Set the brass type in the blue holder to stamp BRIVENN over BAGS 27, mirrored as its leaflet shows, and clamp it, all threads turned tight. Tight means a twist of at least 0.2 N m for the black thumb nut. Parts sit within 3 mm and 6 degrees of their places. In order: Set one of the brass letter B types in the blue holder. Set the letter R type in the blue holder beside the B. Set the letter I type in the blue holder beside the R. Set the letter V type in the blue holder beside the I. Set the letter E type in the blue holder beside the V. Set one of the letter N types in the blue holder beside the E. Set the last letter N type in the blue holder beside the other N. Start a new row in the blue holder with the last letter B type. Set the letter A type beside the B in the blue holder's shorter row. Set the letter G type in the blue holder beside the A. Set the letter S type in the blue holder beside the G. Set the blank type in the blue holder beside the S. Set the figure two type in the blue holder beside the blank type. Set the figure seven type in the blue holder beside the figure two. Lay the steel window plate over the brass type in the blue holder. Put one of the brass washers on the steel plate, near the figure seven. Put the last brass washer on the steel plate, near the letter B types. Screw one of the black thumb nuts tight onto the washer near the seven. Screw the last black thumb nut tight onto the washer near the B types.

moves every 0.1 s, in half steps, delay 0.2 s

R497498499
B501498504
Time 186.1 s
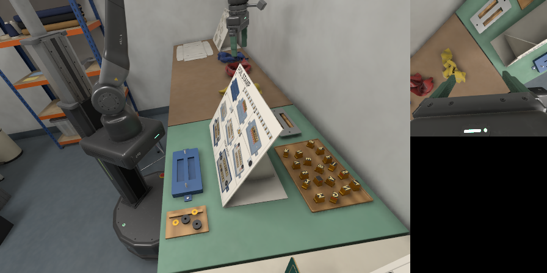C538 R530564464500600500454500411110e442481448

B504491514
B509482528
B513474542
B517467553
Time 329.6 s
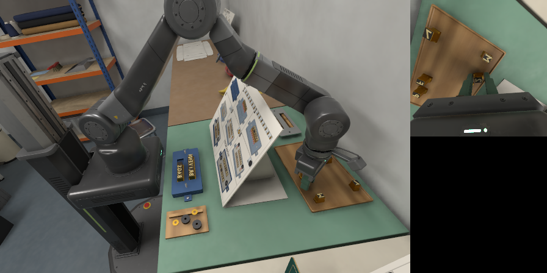C538 R560629343500600500426500433021e495511370

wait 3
R500484500
R500462500
R506428498
R514400495
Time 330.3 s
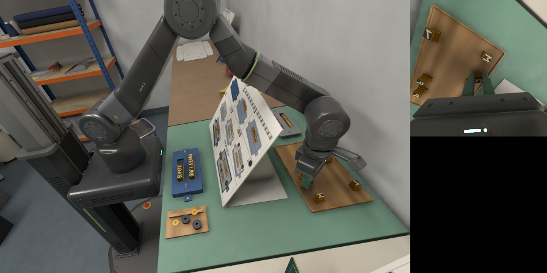C538 R560627343500600500426500433017e493509371

R523382492
R529372490
R533370488
R529370490500496502500
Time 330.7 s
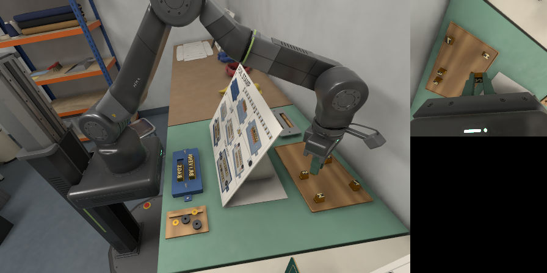C538 R564609341500600500426500433017e489503371

R514370495500486502500
R492370503500472500500
R455384517500452498500
R422402531500432500500
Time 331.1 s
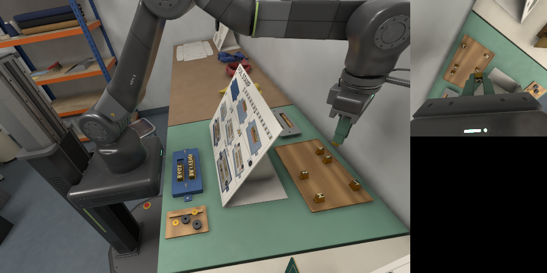C538 R570580339499600500429500429017e485500371

R397426539500420500500
R385450544500416502500
R376470547500414502500
R374486547500412502500
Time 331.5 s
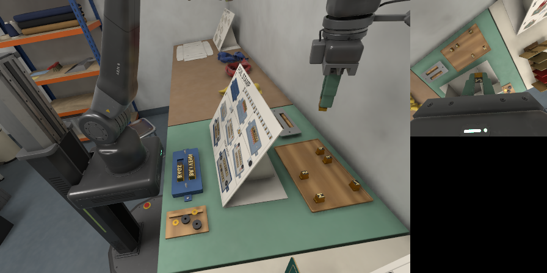C538 R552558346501600500477500403017e462482377

R372502547500412500500
R374516547500414500500
R379534546500414502500
R385552544500412502500
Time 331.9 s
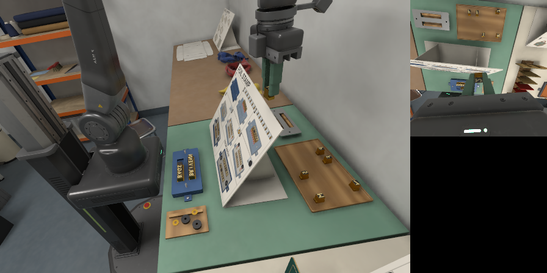C538 R528555355500600500534500406017e442474381

R395572539500412500500
R407586534500414500500
R422600529500418502500
R430610525500424502500
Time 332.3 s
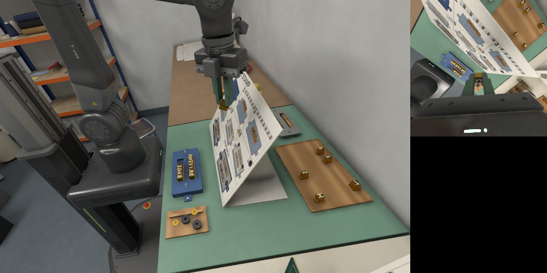C538 R503567364500600500585500447017e421470384

R432612525500440500500
R430608525500460500500
R426604527500480500500
R422600529
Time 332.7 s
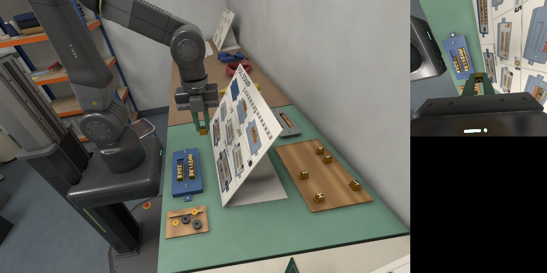C538 R487590370500600500600500500017e420470385

R420588530
R424574529
R442550522
R463526513
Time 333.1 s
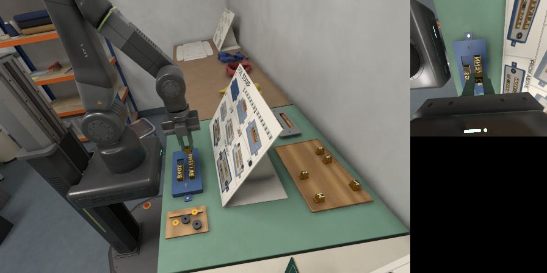C538 R470612376500600499600500509017e429471387

R482510505
hold
R500500500
hold
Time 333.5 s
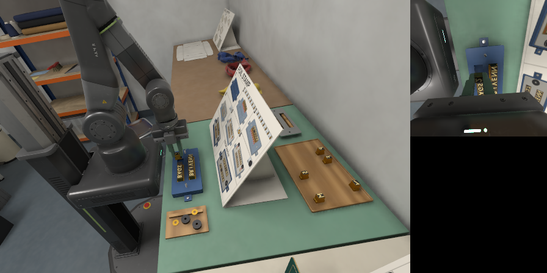C538 R461620379500600499600500509017e436473391

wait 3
R502500500
R502502498
hold
hold
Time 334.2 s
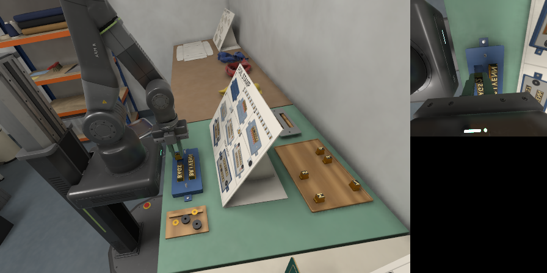C538 R461620379500600500600500509017e436473391

hold
R500508500
R500518498
R500520498
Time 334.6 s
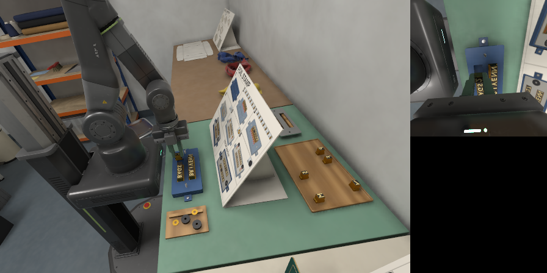C538 R461620379500600500600500509017e437473391

R498518500
R498516500
R500514500
R500512496
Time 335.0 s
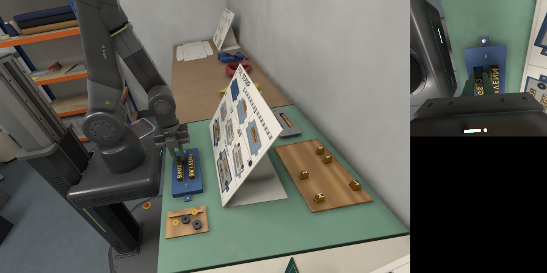C538 R461625379500600500600500509017e445476392

R500512494
hold
hold
hold
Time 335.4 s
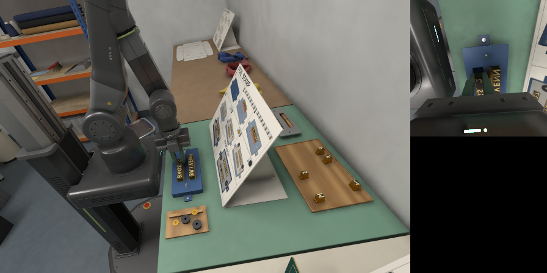C538 R461628378500600500600501509017e452478393

hold
R500500500500498500510
R500500500500498500509
hold
hold
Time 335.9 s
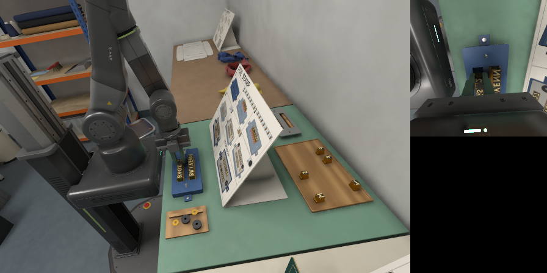C538 R461628378500600500600500509017e452478393

R500498500
R500484500
R502466498
R517438493500504498500
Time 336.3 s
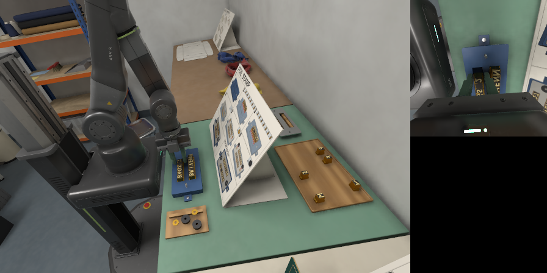C538 R462626378499600500600501510026e450477393

R537414489502508500500
R555400484502514500500
R572398479502520500500
R582398476502528500500
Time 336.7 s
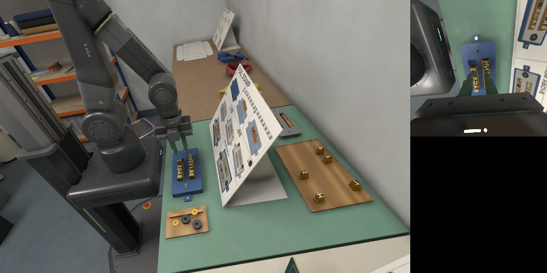C538 R467612377500600501600500505026e430471388

R586400474502532502500
R588404474502532500500
R590406474502534500500
R592408474502534500500
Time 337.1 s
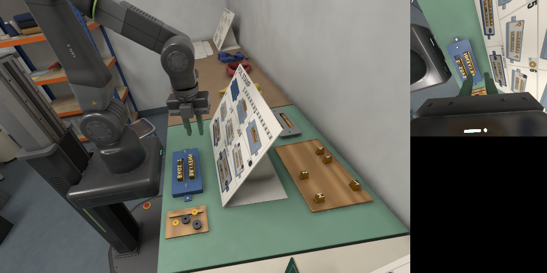C538 R485590371500600502599500485026e417470385

R596412473502532500500
R598416471502532498500
R602420471502534498500
R608428469502534498500
